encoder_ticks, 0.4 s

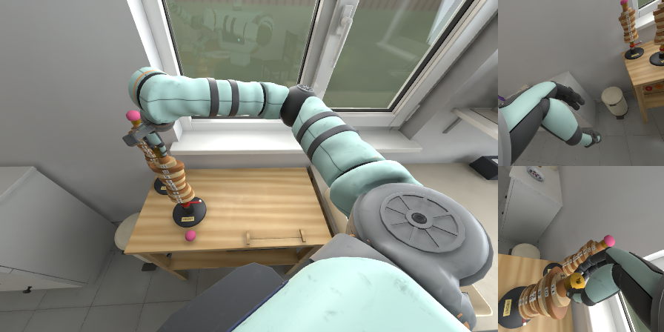R joints 84 42 -60 105 90 -98 90, 498 -25 365, -1 0 -100, 94 33 -1, 22, tips 12 23 104, 19 58 105, 3 57 105. L joints -44 63 77 121 137 -103 37, 220 500 406, 0 -21 -98, -100 -1 0, 51, tips 12 -7 104, 18 -71 105, 3 -71 105. Torso joints 314. Base. Head -33 45. Camera 90 -42 682, 55 -38 -74, -54 -84 3
3004,2530,1370,3247,3077,928,3070,22,12,23,104,19,58,105,3,57,105,1547,2766,2922,3421,3601,872,2463,51,12,-7,104,18,-71,105,3,-71,105,314,0,0,2048,1678,2563

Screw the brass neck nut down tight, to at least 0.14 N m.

3199,2447,1160,3160,3270,681,3729,7,15,33,102,18,50,103,4,54,104,1546,2766,2922,3423,3601,873,2465,51,12,-7,104,18,-71,105,3,-72,105,314,0,0,2048,1678,2563
